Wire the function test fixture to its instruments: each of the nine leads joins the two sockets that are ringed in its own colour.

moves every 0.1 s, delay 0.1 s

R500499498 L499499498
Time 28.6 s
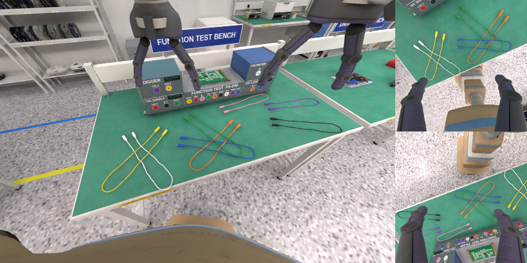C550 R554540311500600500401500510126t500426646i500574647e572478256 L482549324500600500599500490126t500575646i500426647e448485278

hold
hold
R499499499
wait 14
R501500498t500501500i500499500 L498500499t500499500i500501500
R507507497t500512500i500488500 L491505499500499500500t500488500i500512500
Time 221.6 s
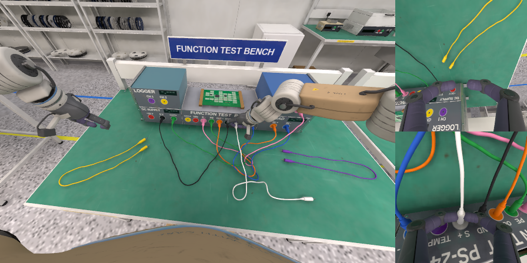C550 R548627359481587546404475509007t500487629i500512630e597544291 L417590325506596528402500520019t500518630i500483630e373515271

R501496498i500503500
R502493496t500498500i500503500
R501488492500501500500t500499501i500502501
R500485486499503501500e505488499
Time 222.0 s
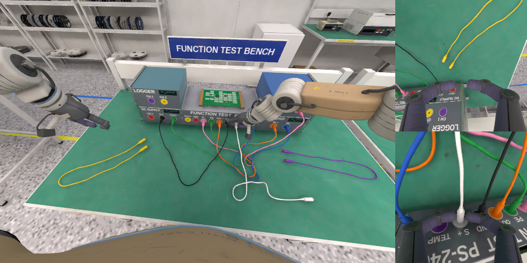C550 R548626358481587546404475509016t500483629i500515630e598543290 L417590324506596528402500520019t500518630i500483630e373515270

R502479476496508501500i500501501
R508474465493514501500
R520477457491520500500i500501500
R532484452489523500500
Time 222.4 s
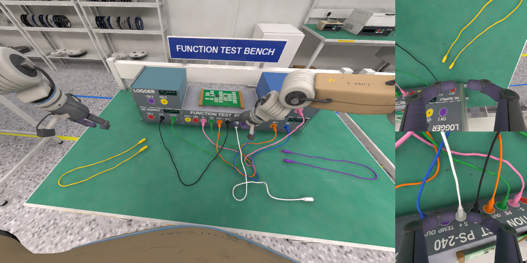C550 R549618349485589544406474521018t500482630i500517631e601536288 L417590324506596528402500520019t500518630i500483630e373515270

R541492451489524499500e521488487
R545498452490525499500e520488486
R545501454491525498500e516483486
R546502454491525497500e514479485
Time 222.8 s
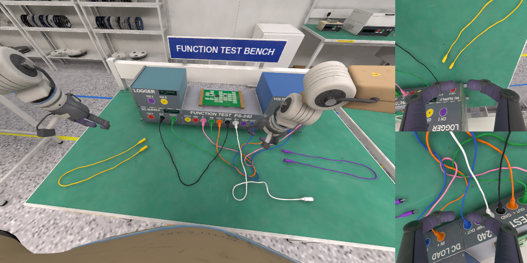C550 R564614329499594534419479554019t500482630i500517631e610531283 L417590324506596528402500520019t500518630i500483630e373515271

R547502454492526496500e513478484
R547502453493526496500e514484483
R546502454494526495500e516489483
R547502453495526494500e514491483
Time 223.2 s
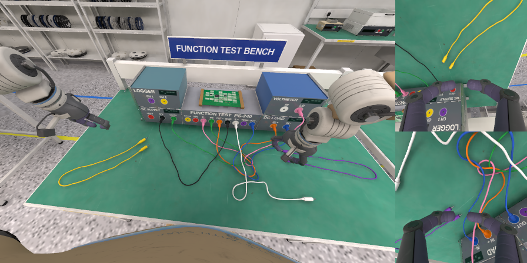C550 R583615310513597522443489581019t500482630i500518631e617523275 L417590324506596528402500520019t500518630i500483630e373515271

R547502453495526494500e515495482
R544502455496525494500e516500482
R541502459497523493500e515502484
R536502465498519493500e509498487
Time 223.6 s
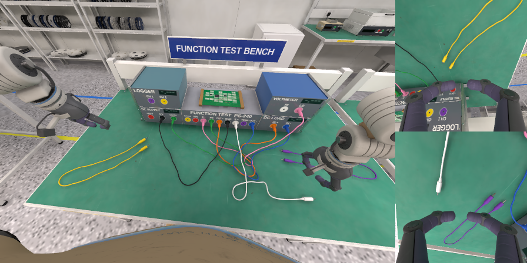C550 R600616293525596511471496596019t500482630i500518631e624521267 L417590325506596528402500520019t500518630i500483630e373515271

R528501472499514495500e507497488
R520500479499508497500
R510499488
R503500495500501499500
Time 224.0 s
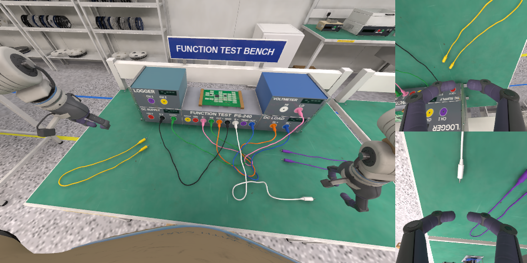C550 R615617279534594502496500600019t500482630i500518631e629520260 L417590325506596528402500520019t500518630i500483630e373515271

hold
hold
B500501500
B500510500
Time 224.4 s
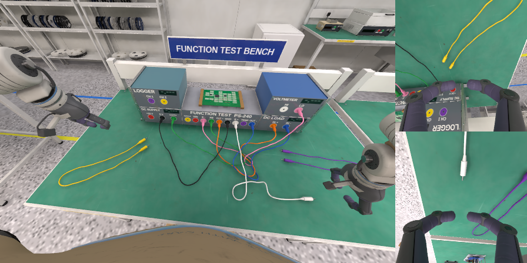C550 R616618278534594501497500600019t500482630i500518631e629521260 L417590325506596528402500520019t500518630i500483630e373515271

B500523499
R497497499 B500534498
B499534498
B499524499
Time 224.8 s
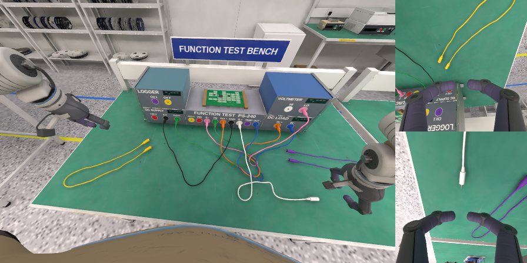C550 R615618278534594501497500600019t500482630i500518631e627521261 L416590325506596528402500520019t500518630i500483630e371516271

hold
hold
hold
hold
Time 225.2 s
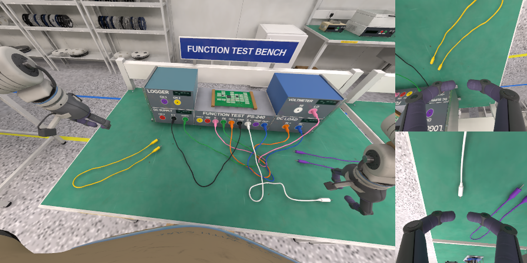C550 R617618278534594501497500600019t500482630i500518631e631521259 L418590325506596528402500520019t500518630i500483630e374515271

hold
hold
hold
hold
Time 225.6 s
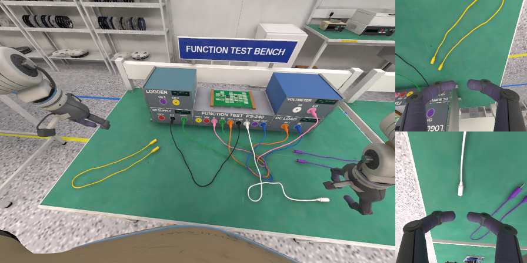C550 R616617278534594501497500600019t500482630i500518631e630521260 L417590325506596528402500520019t500518630i500483630e373515271

R499515498500501500500
R496531498500503500500
R495539498500503500500
R496539498501503501500
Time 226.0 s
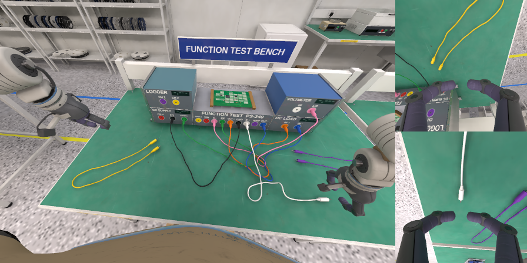C550 R615624278535594500499500600019t500482630i500518631e628525264 L417590325506596528402500520019t500518630i500483630e373515271

R498531498
R499522498e500522504
R500511499500500500500e502514500
hold
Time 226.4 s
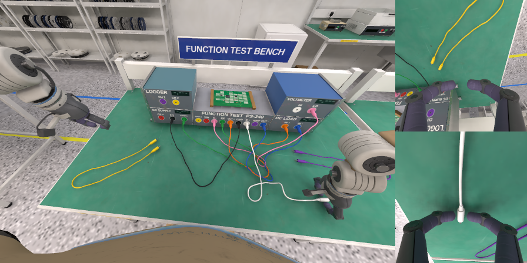C550 R614638277534594500502500600019t500482630i500518631e627535269 L417590325506596528402500520019t500518630i500483630e373515271

hold
Rt500499501
Rt500504501i500496501
hold
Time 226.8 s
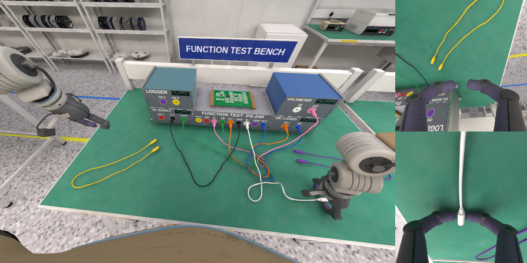C550 R614638278534594499502500600018t500482629i500517630e627537268 L417590325506596528402500520019t500518630i500483630e373515271

Ri500496501
Rt500503501i500496501
R500501499t500498501i500500501
Rt500505497i500490495
Rt500512492i500480486
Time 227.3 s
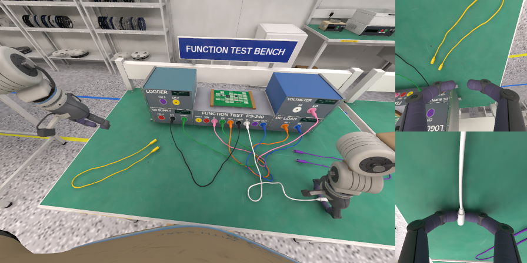C550 R614638278534594499502500600010t500487629i500513630e627537268 L417590325506596528402500520019t500518630i500483630e373515271

Rt500517488i500474480
Rt500516489i500476482
Rt500517489i500474482
hold
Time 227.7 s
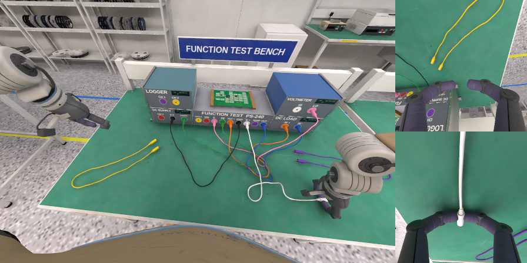C550 R614639278534594499502500600007t500488628i500511628e627537268 L417590325506596528402500520019t500518630i500483630e373515271

R500499499
hold
R500498499
R500496499
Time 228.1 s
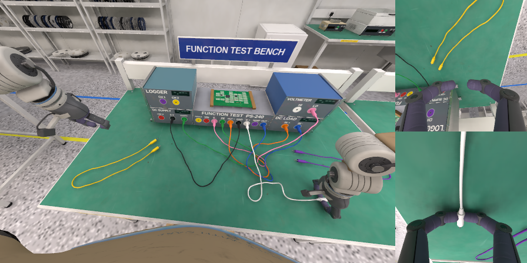C550 R614639278534594499502500600006t500488628i500511629e627537268 L417590325506596528402500520019t500518630i500483630e373515271

R501488499t500515490i500476483
R501480499500499500500t500512493i500480487
R500473499499494501500t500508496i500485492
R500468501498488503500t500507497i500488494
